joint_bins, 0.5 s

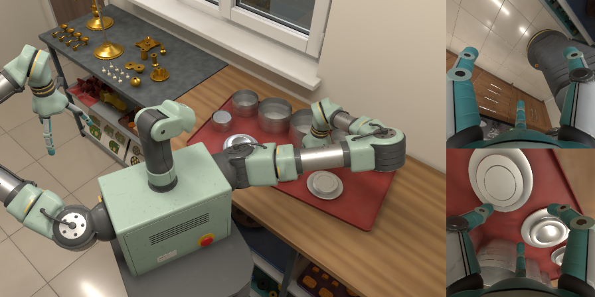R joints 64 127 -84 126 -110 81 107, 127 -560 885, 0 0 -100, 65 76 0, 100, tips 0 -58 146, 50 29 147, -50 29 147. L joints 117 41 -85 108 -110 132 -66, 412 186 1117, 0 0 -100, 0 -100 0, 142, tips 0 82 147, 71 -41 147, -71 -41 147. Torso joints 308. Base. Camera -542 122 1919, 61 -30 -73, -44 -90 0

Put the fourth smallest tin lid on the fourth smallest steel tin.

136 147 102 116 132 114 98 180 128 128 128 128 128 128 128 128 128 127 128 128 128 128 128 128 255 128 128 128 128 128 128 128 128 128 129 128 128 128
